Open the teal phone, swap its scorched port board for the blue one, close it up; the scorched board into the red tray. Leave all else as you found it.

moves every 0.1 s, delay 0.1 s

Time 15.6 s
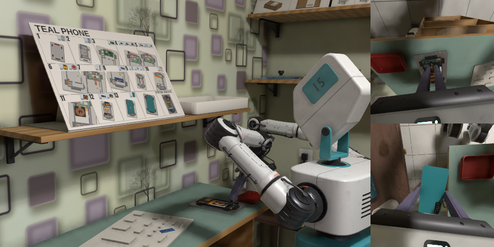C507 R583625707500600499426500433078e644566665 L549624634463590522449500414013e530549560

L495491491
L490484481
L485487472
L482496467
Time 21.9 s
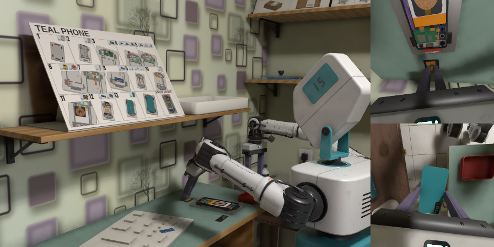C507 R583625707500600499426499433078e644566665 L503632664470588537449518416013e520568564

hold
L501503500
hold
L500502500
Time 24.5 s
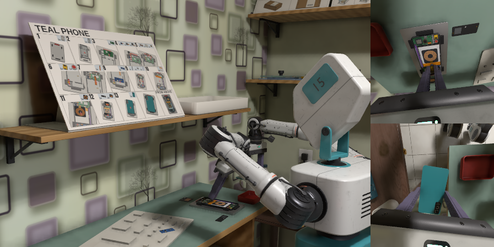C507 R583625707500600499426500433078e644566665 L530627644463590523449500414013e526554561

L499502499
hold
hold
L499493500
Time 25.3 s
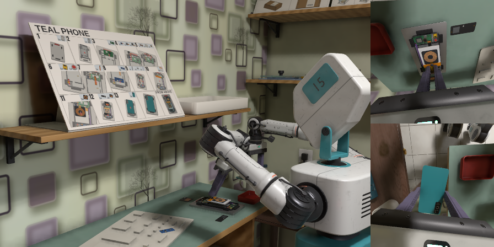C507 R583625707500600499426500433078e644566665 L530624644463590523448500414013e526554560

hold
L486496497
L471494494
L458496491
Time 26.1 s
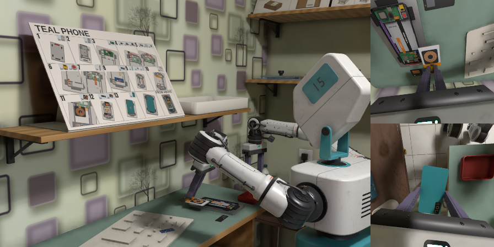C507 R583625707500600500426499433078e644566665 L504625638463590523448500414013e517557550

L470514494500500501500e492507491
L485514496
L496512498501500500500
L499508499506500496500
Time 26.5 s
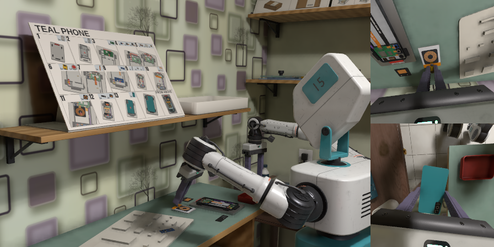C507 R583625707500600500426500433078e644566665 L494631636462590523449500414013e512561546

L499503498512500492500
L499503498515500490500
L499503497514500491500
L499503499508500494500
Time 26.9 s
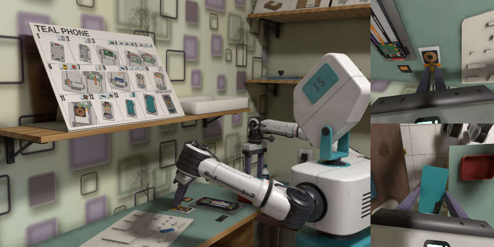C507 R583625707500600499426499433078e644566665 L493631635471588539450521416013e507564536

L500503499
hold
hold
L501498500
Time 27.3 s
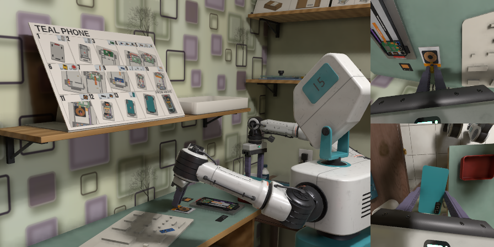C507 R583625707500600500426500433078e644566665 L493631635474586543450526417013e505567531

L503492500
L512488502498500501500
L525487503497500502500
L537489503494500504500
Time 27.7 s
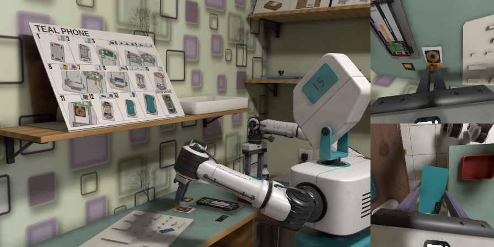C507 R583625707500600500426500433078e644566665 L496628635474587541450524417013e506565532

L544489503493500504500e518478526
L548491504492500504500e522478529
L548494504492500504500e524481531
L548498504492500504500
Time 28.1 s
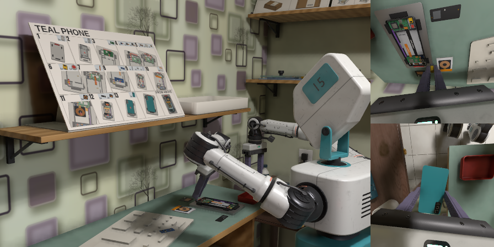C507 R583625707500600500426500433078e644566665 L516623637468589532449512415013e513557542

L546500504493500504500
L538502503495500503500
L527504502496500502500
L514506501
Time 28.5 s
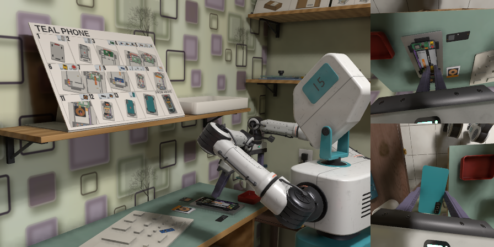C507 R583625707500600500426500433078e644566665 L534624639463590524449501414013e524551556

L504506501
L500504501
hold
hold
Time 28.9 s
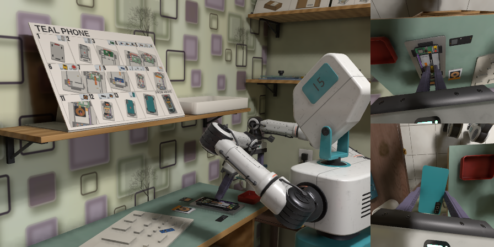C507 R583625707500600500426500433078e644566665 L536626639463590523449500414013e526552559

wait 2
L499504500500500501500
L498508501
L499509501
L500508500
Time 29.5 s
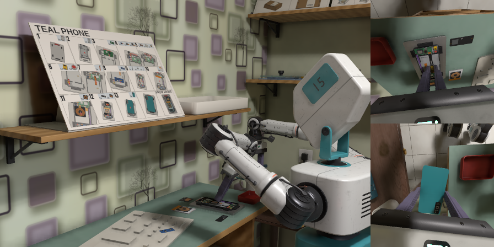C507 R583625707500600500426500433078e644566665 L535628640462590522449500414013e526552559

L500505500
hold
hold
L500494500
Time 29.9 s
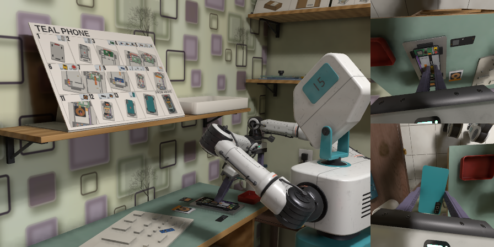C507 R583625707500600500426500433078e644566665 L535629640462589523449500414013e526553560

L500486500
L500487500
hold
hold
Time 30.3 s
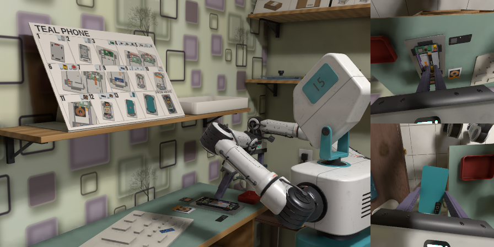C507 R583625707500600499426500433078e644566665 L535625639462590522449500414013e526552559

hold
L502497511
L503496522
L505499532
L506503538
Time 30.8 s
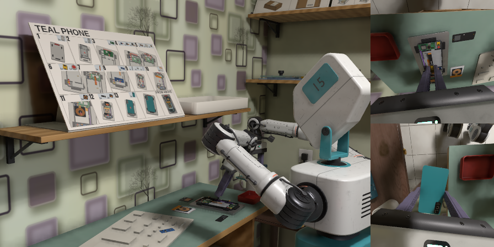C507 R583625707500600500426500433078e644566665 L536624644462590522449500414013e528553562

L506507541
L506511540
L505513533
L503512524
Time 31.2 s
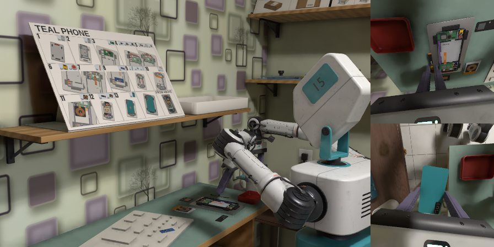C507 R583625707500600500426500433078e644566665 L538627661463590521449499414013e538560576

L501512512
L501512504501500501500
L501508500504500506500
L502503499507500512500e505487496
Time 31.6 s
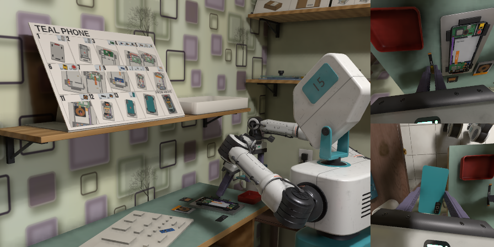C507 R583625707500600500426500433078e644566665 L539632667462590523449500414013e542565581

L502504498509501514500
L503504498508501513500
L502503499505500508500
L501504499
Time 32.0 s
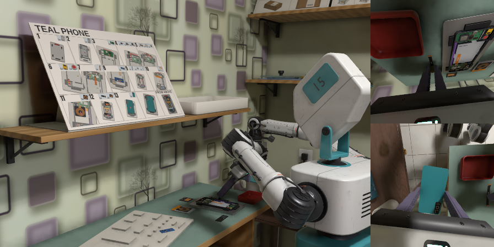C507 R583625707500600500426500433078e644566665 L540631667445576534448501414013e545559580

hold
hold
L500499500
L501493498
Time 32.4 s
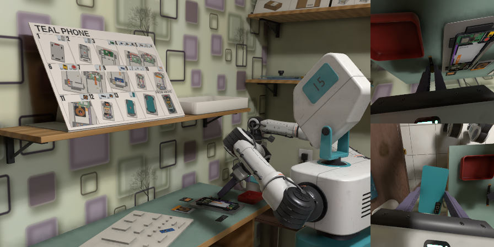C507 R583625707500600500426500433078e644566665 L540631667443574535448500414013e546558580

L504487489498500497500
L508484478496500495500
L511484468495500493500
L514486462494499491500
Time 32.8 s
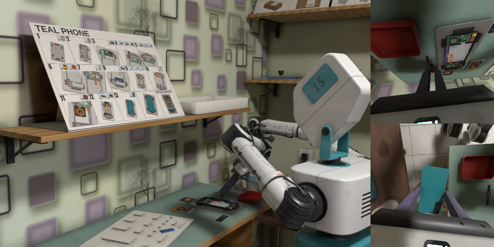C507 R583625707500600499426499433078e644566665 L543626661447579532448500415013e544555576

L515490459493499490500
L515495459493500490500
L512500466494500492500
L509503476496499494500
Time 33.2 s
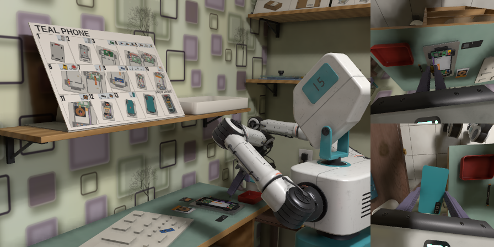C507 R583625707500600499426499433078e644566665 L549622644459588525448500415013e536549567

L505505487
L502506496499500499500
hold
hold
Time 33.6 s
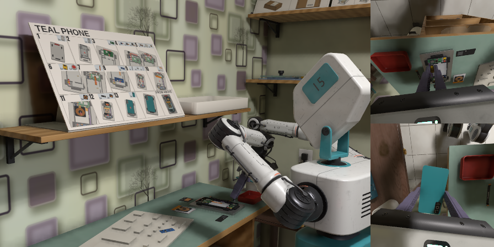C507 R583625707500600500426500433078e644566665 L551624639462590523449500414013e533549564

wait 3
L500504500
L500508500e502500501
L500510500
L500508499
